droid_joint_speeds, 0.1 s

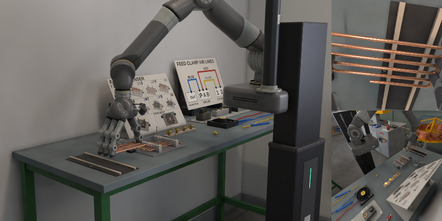R joints -71 47 -2 90 -10 49 -46, 275 574 73, 0 2 -100, -19 98 2, 152, tips 0 -91 176, 30 87 178, 0 86 178, -30 84 179. Torso joints 849. Base. Camera -866 1416 466, 72 -67 -18, -68 -73 0

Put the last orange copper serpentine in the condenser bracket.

[0.21, -0.53, -0.07, 0.74, 0.13, -0.24, -0.27, 0.09, 0.000, 0.000, 0.000, 0.000, 0.000, 0.000, 0.000, 0.000, 0.000, 0.000, 0.000, 0.000, -0.002, 0.000, 0.000, 0.00]
